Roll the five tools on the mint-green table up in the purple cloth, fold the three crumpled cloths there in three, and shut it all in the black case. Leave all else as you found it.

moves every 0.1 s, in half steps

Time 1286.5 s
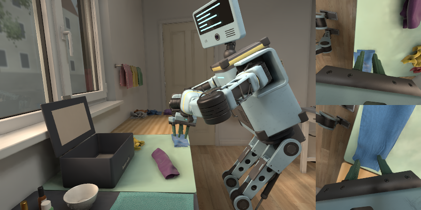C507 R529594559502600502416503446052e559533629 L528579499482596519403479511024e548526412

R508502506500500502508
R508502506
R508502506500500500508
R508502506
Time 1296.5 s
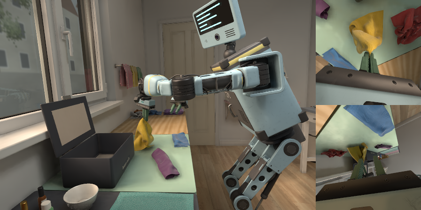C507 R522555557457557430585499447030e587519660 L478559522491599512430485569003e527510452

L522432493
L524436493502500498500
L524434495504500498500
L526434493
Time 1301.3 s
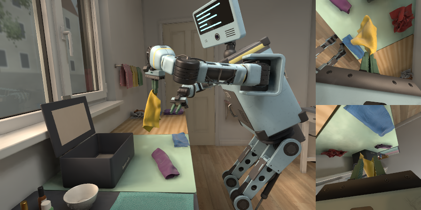C507 R522555557457557430585499447030e587519660 L494518516494598518430483569003e529492442

hold
hold
hold
R500500498500500502500 L500498502502496500500
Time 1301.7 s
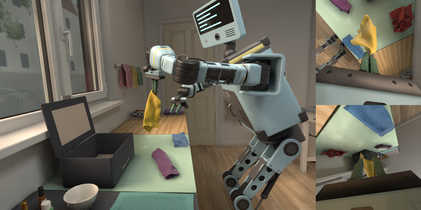C507 R522555557457557430585499447030e587519660 L494518517494598518429483569003e529492442

R500500494500500502503 L500498502502490500500
R498498490498500502500 L498496502500482500500
R498498490496502502500 L498494502500478500500
R498498490496504502500 L498494504500474500500
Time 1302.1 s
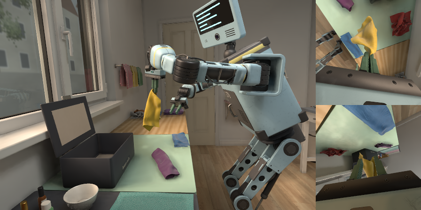C507 R522555555455555429585500447033e586521659 L494517517492598518421483558003e529491442

R498498488496502502504 L498494504500472500500
R498498488496502502500 L498494504498474500500
R498500488496502504500 L498494504498474500500e500486506
R497500486496502504500 L498494504500472500500
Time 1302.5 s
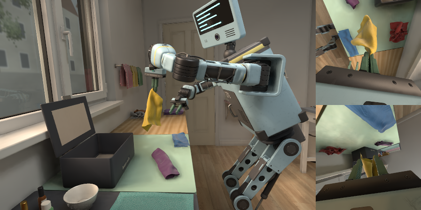C507 R521555552453552429584500445037e585523658 L494516518488598515410483541003e529489443

R498498488496504502504e494508494 L498494502500472500500
R498496488496504502500 L498494502500472500500
R498498488496502504503 L498494502500474500500
R498500488496502504500 L498494504500474500500
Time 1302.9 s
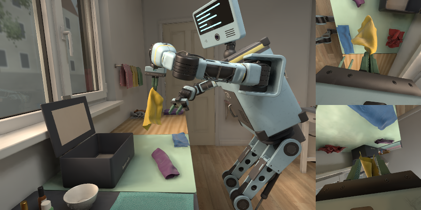C507 R521554550451549428583501444044e584525657 L493515518486598513405483525003e529488444

R498500488496502502500 L498494504500472500500
R498498488496502502500 L498494502500472500500
R496498488496504502504 L498494502500474500500
R498500488496504502500 L498494502500474500500
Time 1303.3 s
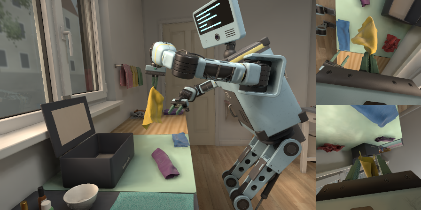C507 R520554547448546428581500442048e584529655 L493513519483598510401483503003e529486446

R498498488496502504500 L500494502500472500500
R498500488496502504500 L500494502500474500500
R498498490496502502500 L498494504500480500500
R500500494 L498496502500486500500
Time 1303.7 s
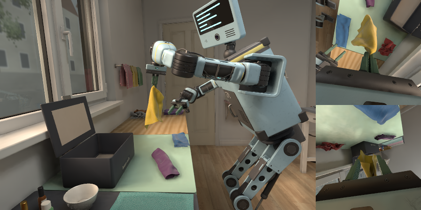C507 R519554545446543428580501441048e583532654 L493512520482598507402483487003e528485448

R500500496498500500503 L500498500500490500500
L500500500
hold
hold
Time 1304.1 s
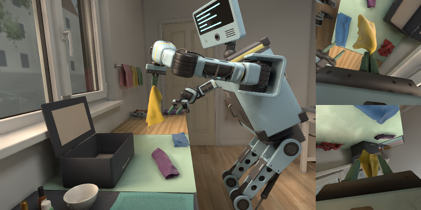C507 R519554544446543427580500441051e583533653 L493512520482598506403483483003e528485449

hold
hold
hold
hold
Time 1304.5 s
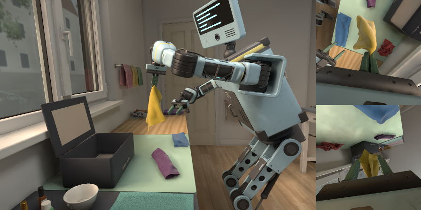C507 R519554544446543427580500441051e583533653 L493512520482598506403483483003e528485449

hold
hold
hold
hold
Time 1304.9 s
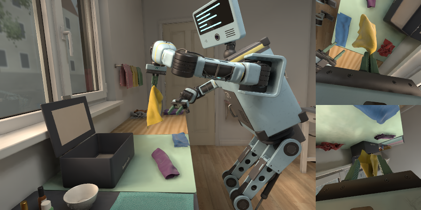C507 R519554544446543427580500441051e583533653 L493512520482598506403483483003e528485449

hold
hold
hold
hold
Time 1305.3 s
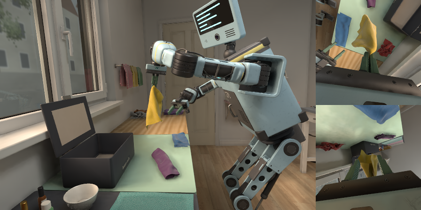C507 R519554544446543427580500441051e583533653 L493512520482598506403483483003e528485449

hold
hold
hold
hold
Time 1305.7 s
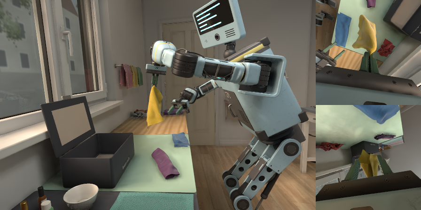C507 R519554544446543427580500441051e583533653 L493512520482598506403483483003e528485449

hold
hold
hold
hold
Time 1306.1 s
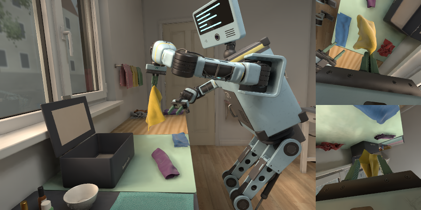C507 R519554544446543427580500441051e583533653 L493512520482598506403483483003e528485449

hold
R496498496498496500497 L500498500
R492496492494492498496 L500494500e502488500
R485496487490488496500 L500490500e504484498
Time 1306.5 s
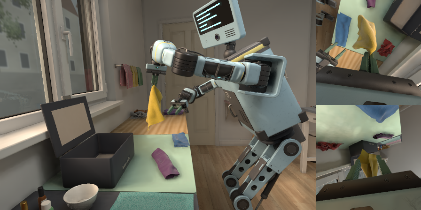C507 R518553543448541425582499443047e582532653 L493511520482598506403483483003e529484449

R483494483488484494500 L500488500500498500500e504482500
R481492483486482495500 L500488500e504486498
R483492485486482497496 L500488500
R482496489490488496500e470460491 L500490500
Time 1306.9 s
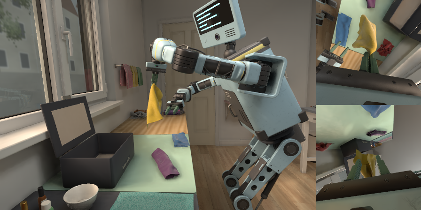C507 R514552540461534415589490455043e575522652 L493509520482598506403483482003e529481449

R484494491492490496500e488506488 L500490500
R490496490492490496500e499538486 L500492500
R490496490490488496500e503546486 L500492500
R486494489488486496500 L500488500498500502500
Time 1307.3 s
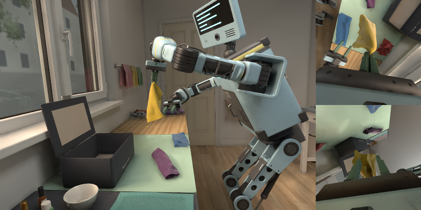C507 R511551537469529410592485463043e574527650 L493507520482598506403483482003e529480449

R483492485486482497496 L500488500e504484502
R481490481484480495500 L500488500e506478500
R479490481484480495500 L500486500e504488500
R479492483484480495500 L500486500e502494502
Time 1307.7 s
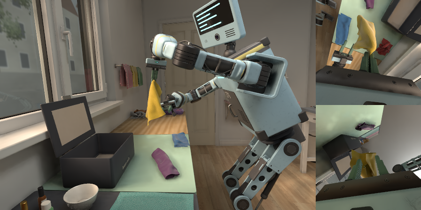C507 R508549534481521404595479477039e572539642 L493504520481598505403482482003e530477449

R479492483484482495495 L500486500e502490504
R479490485484482495500 L500486500e504486502
R479488485486482497500 L500486500e504486502
R481492485486482497500 L500488500e504490500
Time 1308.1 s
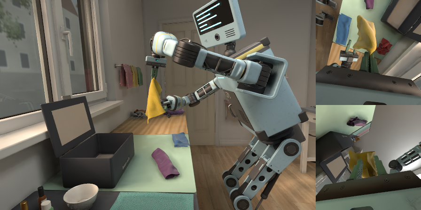C507 R503546531498508400596473496034e568544632 L493501520481598505403482482003e531474450

R483492487488484496500 L500488500e502492502
R488496490490488496500 L500492500e502492502
R492496494494492498497 L500494500
R496498496498496498497
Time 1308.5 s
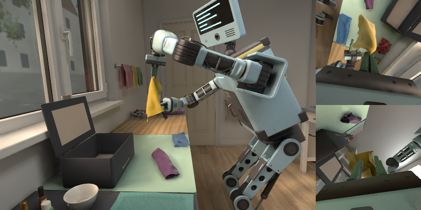C507 R500545529506502400596472505031e563546624 L493499520481598505403482482003e531473450

R498498498
hold
hold
hold
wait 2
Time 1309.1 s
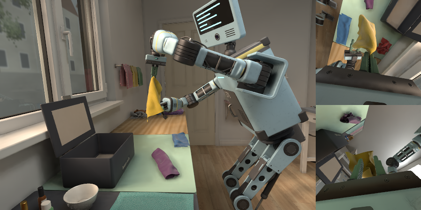C507 R500545529506502400596471506031e563545623 L493499520481598505403482482003e531473450

hold
hold
hold
hold
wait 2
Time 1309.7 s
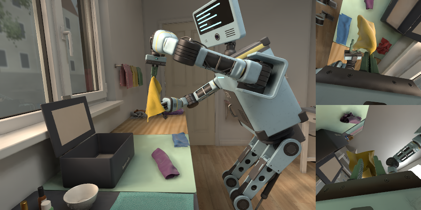C507 R500545529506502400596471505031e563545623 L493499520481598505403482482003e531473450

R500500492
R501500484
R503500476
R503502470
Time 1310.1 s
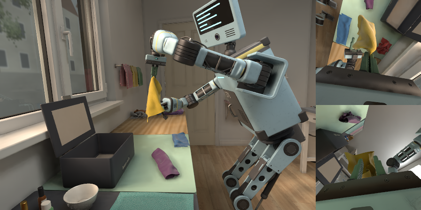C507 R500545525506502400596471505031e562546622 L493499520481598505403482482003e531473450

R503502464
R503502462498500500497
R503500464
R503500470
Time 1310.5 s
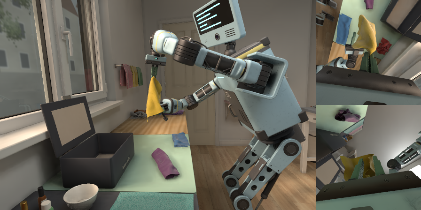C507 R501545518506501400596471506028e561547617 L493499520481598505403482482003e531473450

R503500480
R501500486
Re496494500
R500500498
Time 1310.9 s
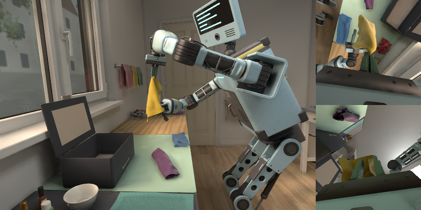C507 R501545514506501400596471506028e560547615 L493499520481598505403482482003e531473450

hold
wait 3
R500500500500500500496
hold
hold
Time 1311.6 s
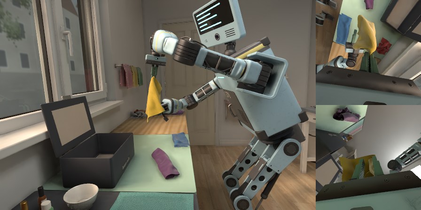C507 R501545514506501400596471506024e560547615 L493499520481598505403482482003e531473450

hold
R500502500500500498489
hold
R500500500502500500494
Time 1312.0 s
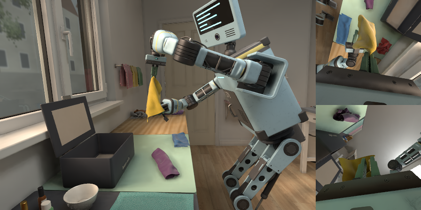C507 R501546514506501400595470506013e560547615 L493499520481598505403482482003e531473450

hold
R500500500500500500495
hold
hold
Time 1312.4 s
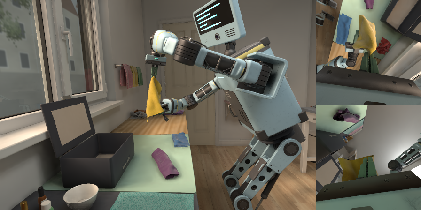C507 R501546514506501400595471506002e560547615 L493499520481598505403482482003e531473450

hold
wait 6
R500494512506500504500 L500498492502500500500
R503488522512502508500 L497498482504500500500
R503482534518504511500 L497498472508500500500
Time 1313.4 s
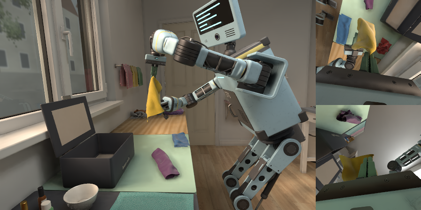C507 R502544517505508400596474503002e560544619 L492499517481598507403483482003e532473448

R504478542522504513500 L499498466512502500500
R502472548527504515500 L499496462512502502500
R502472548529504517500e498432558 L499496460512502500500
R502470546529504517500 L501498462512502500500
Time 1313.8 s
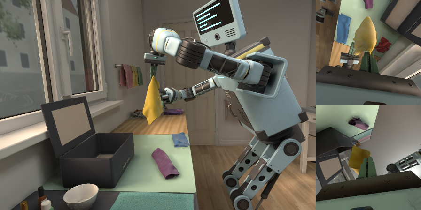C507 R502538528500527404599485495002e560533630 L492498509481597517403484482003e533476438

R502470544531504517500 L501498466512502500500
R501472540531504517500 L503498468512502502500
R499472536529506519500 L503500470512502500500
R499474530529506519500 L503500474512502500500
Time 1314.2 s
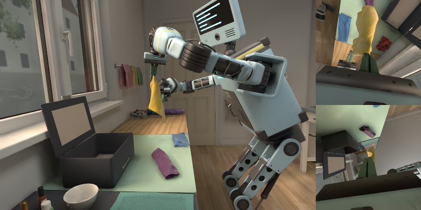C507 R503533535492545411600498490002e560519639 L492498503481595524403485482003e536480429

R497472526529504517500 L503498478514500499500
R497472522530504513500 L505502482516498501500
R499472518532504509500 L505508482516498501500
R497470516534504505500e486430489 L507520484516496501500
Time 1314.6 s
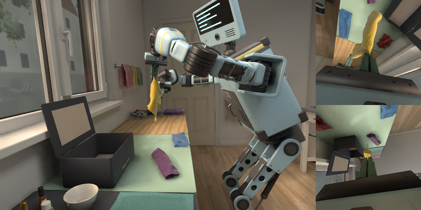C507 R502526540484565426599511488002e559507641 L493499498480591536403487480003e539485421

R495470516534504503500e485428485 L509530486518494499500
R495470516534506503500 L513542485518494499500e528534451
R495470516534506503500 L513550485518496501500
R493468514534506503500 L516556487518496501500
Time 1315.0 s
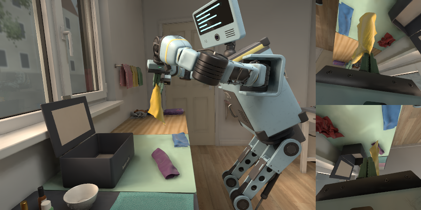C507 R501519544480581445598516487002e556492636 L496509495478585547404489474003e544492411

R493472514534506503500 L516562489518494499500
R492474512534504503500 L516562493520494501500
R492476512534504503500 L516560495520494501500
R494478510534506503500 L514558497518492501500
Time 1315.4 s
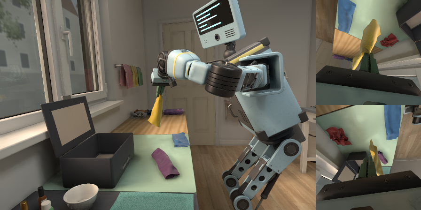C507 R500514546477592467597520489002e553481629 L499522494475577558405493469003e552502401

R494482510534508503500 L512556502516490503500
R492484510534510505500 L512558510516488503500
R492484508534510505500e496452452 L513560516518486503500e529524481
R492482506534510507500 L513564524518486505500e523524485
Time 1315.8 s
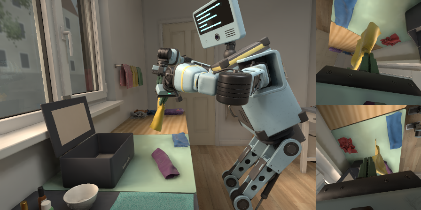C507 R499512546474596489596524488002e551472618 L502532498468568566408495460003e559508396

R492480502534510507500 L513564532516486505500
R492484500534510505500 L515570539514486503500
R490480498532510507500 L516568543514486503500
R492484496528510507500 L516566545514486503500
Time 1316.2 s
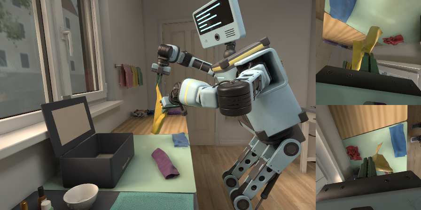C507 R498509545471594517595531489002e550465605 L505545508457555572413498450003e560517397

R492486496526508505500 L516560541512488502500
R492488498520506505500 L513550530506490500500
R494488500512506506500 L507538518502494500500
R496486504506504504500 L504528506
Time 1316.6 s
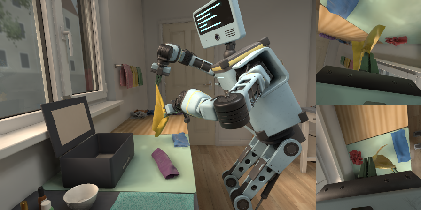C507 R497509544471591530594533490002e549463596 L507552515452547574416501445003e559527401

hold
R494488506
hold
hold
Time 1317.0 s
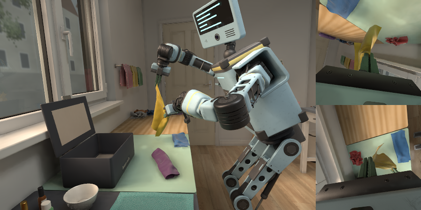C507 R497509544471591530594533490002e549463595 L507552515452547574416501445003e559528402

hold
hold
hold
hold
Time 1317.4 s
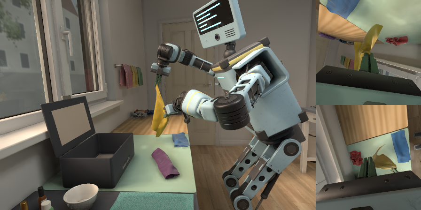C507 R497509544471591530594533490002e549463595 L507552515452547574416501445003e559528402

hold
hold
hold
hold
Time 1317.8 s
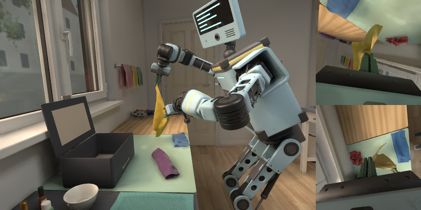C507 R497509544471591530594533490002e549463595 L507552515452547574416501445003e559528402

hold
hold
hold
hold
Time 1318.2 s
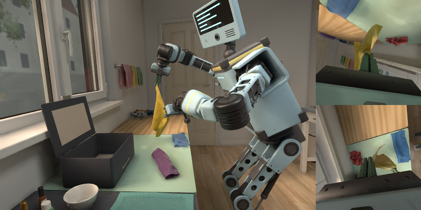C507 R497509544471591530594533490002e549463595 L507552515452547574416501445003e559528402

hold
hold
hold
hold
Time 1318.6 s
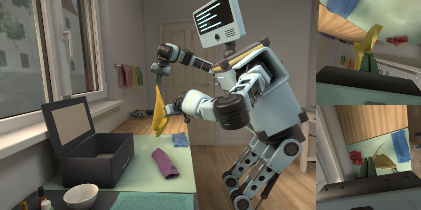C507 R497509544471591530594533490002e549463595 L507552515452547574416501445003e559528402

hold
hold
hold
hold
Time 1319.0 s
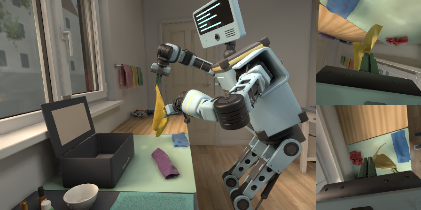C507 R497509544471591530594533490002e549463595 L507552515452547574416501445003e559528402

hold
hold
hold
hold
L500520498
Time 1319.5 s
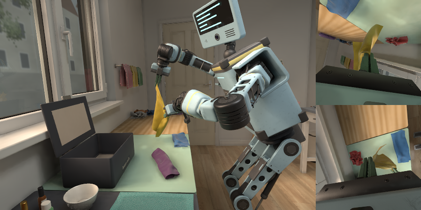C507 R497509544471591530594533490002e549463595 L507552515452547574416501445003e559528402

L500518502492498496500
L498518508490498496500
L498516512490500496500
L497516516490500494500
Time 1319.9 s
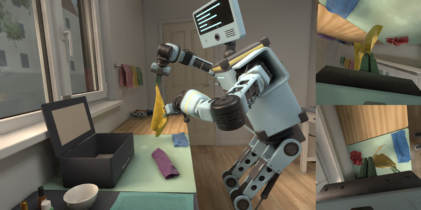C507 R497508544471591530594533490002e549463595 L507552518452549573417500445003e557529404

L497514516
L498514512
L498512506
L500512500494500498500
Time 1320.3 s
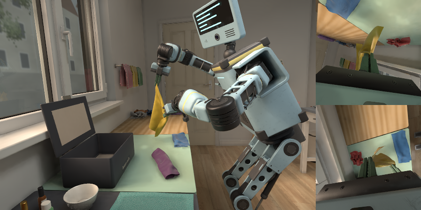C507 R497508544471591531594534490002e549463595 L506552521453551572417500445003e554530407

hold
hold
hold
hold
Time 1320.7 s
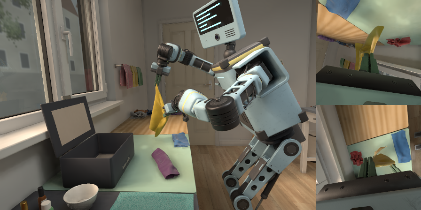C507 R497508544471591531594533490002e549463595 L506552521453551572416500445003e554530407

hold
hold
hold
hold
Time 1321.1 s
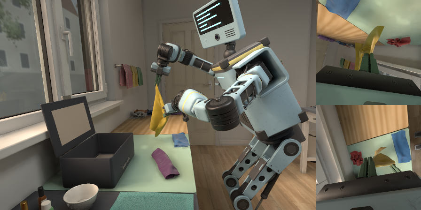C507 R497508544471591531594533490002e549463595 L506552521453551572416500445003e554530407

hold
hold
hold
hold
